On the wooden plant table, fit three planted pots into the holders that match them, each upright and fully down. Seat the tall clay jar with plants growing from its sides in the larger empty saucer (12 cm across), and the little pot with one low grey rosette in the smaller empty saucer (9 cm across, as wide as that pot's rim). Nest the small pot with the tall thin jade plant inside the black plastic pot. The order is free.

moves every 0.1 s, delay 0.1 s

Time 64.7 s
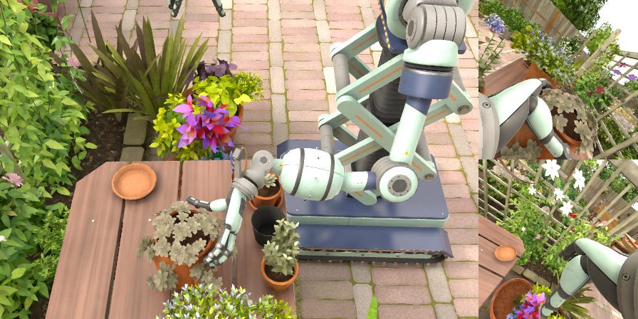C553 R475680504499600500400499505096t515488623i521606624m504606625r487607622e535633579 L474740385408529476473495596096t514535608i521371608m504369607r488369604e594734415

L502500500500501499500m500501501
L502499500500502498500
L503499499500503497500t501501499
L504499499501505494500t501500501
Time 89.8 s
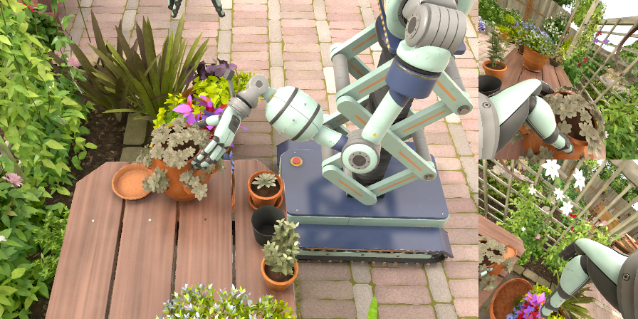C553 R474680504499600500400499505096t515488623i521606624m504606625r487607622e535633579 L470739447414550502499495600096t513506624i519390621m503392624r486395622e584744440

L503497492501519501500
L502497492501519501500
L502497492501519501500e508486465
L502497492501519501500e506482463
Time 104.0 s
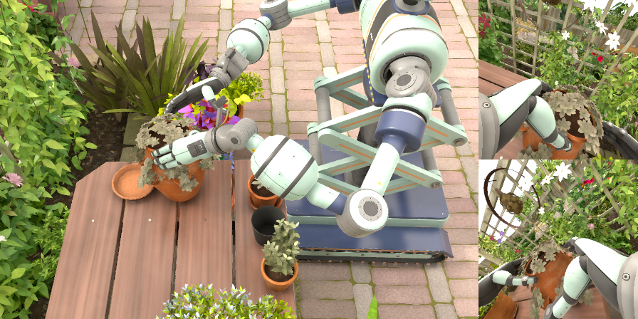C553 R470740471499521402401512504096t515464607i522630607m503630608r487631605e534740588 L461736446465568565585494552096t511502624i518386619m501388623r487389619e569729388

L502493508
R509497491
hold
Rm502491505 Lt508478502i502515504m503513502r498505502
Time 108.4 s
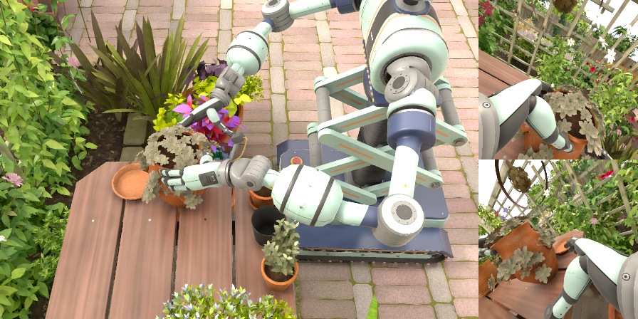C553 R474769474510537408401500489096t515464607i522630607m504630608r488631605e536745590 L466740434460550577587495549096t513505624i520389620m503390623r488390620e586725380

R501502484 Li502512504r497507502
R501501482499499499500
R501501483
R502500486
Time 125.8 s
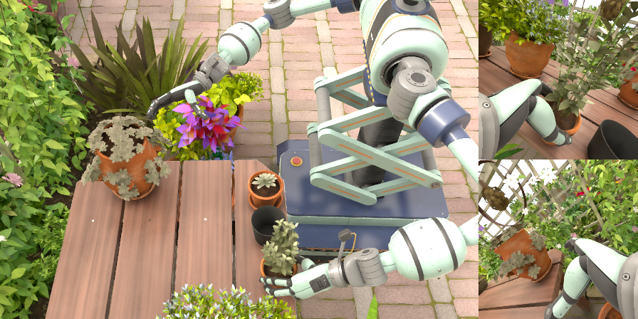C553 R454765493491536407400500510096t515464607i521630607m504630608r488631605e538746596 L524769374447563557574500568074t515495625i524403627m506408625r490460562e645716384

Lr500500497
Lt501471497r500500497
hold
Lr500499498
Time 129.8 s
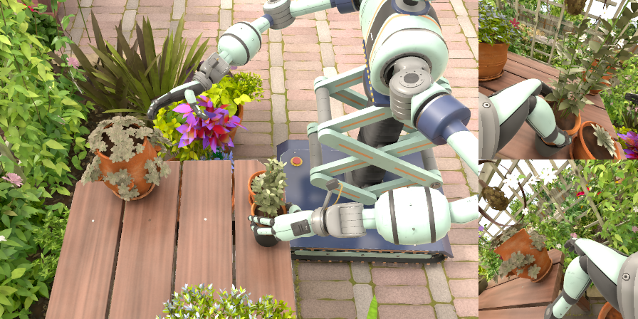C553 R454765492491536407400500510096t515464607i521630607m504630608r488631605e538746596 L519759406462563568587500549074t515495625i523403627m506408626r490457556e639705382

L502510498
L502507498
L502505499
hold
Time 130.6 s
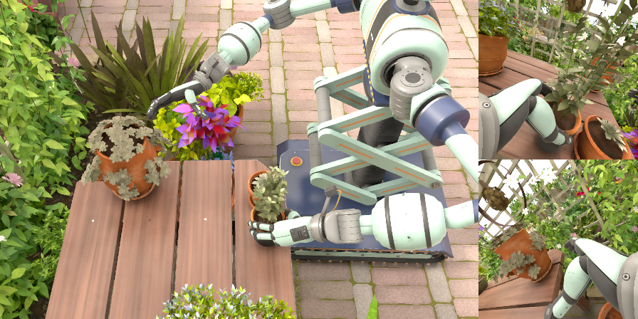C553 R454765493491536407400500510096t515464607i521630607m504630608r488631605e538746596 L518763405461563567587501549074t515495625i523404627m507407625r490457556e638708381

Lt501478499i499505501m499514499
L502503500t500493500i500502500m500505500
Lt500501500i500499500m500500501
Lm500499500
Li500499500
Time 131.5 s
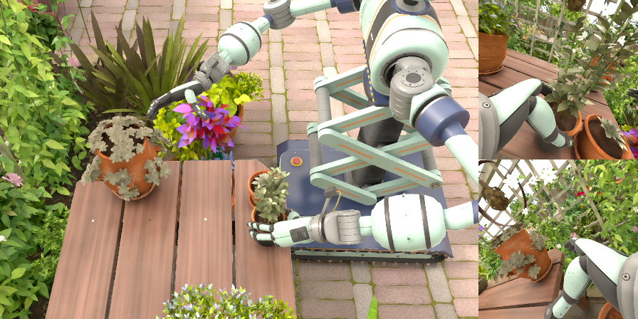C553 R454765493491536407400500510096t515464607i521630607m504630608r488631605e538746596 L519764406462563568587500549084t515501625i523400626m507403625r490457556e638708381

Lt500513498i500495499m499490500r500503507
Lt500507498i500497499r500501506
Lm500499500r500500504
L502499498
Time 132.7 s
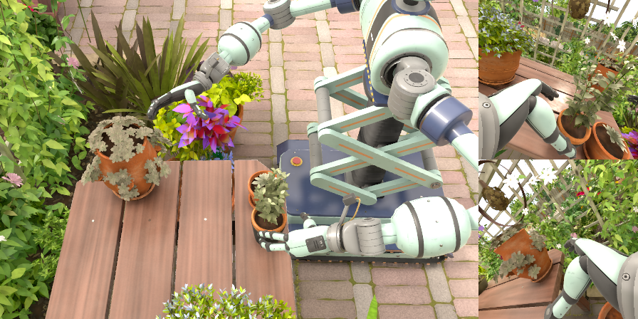C553 R454765493491536407400500510096t515464607i521630607m504630608r488631605e538746596 L527750391462563568587500549096t515513622i524396625m506393625r490460566e649711386

L511483482
L507489489
L504495495
L502498498
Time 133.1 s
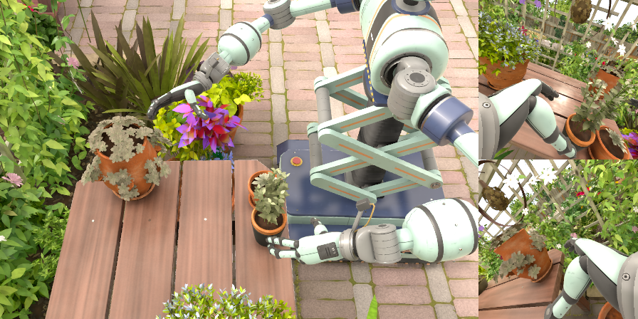C553 R454765493491536407400500510096t515464607i521630607m504630608r488631605e538746596 L530745385462563568587500549096t515513622i524396625m506393625r490460566e651712387

hold
hold
hold
hold
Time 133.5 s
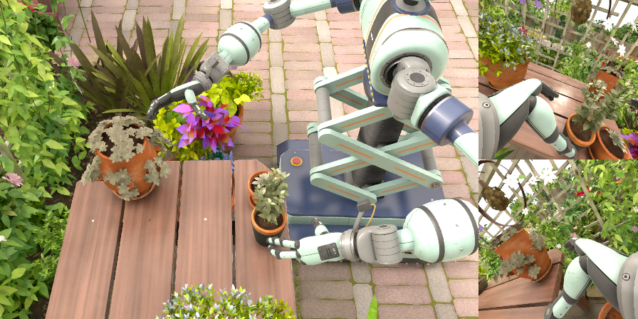C553 R454765493491536407400500510096t515464607i521630607m504630608r488631605e538746596 L530745385462563568587500549096t515513622i524396625m506393625r490460566e651712387

hold
hold
hold
hold
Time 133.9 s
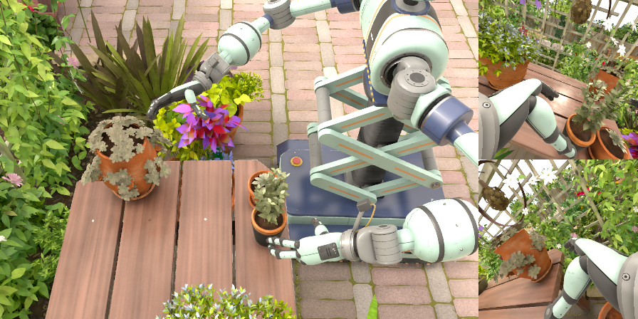C553 R454765493491536407400500510096t515464607i521630607m504630608r488631605e538746596 L530745385462563568587500549096t515513622i524396625m506393625r490460566e651712387

hold
hold
hold
hold
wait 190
done
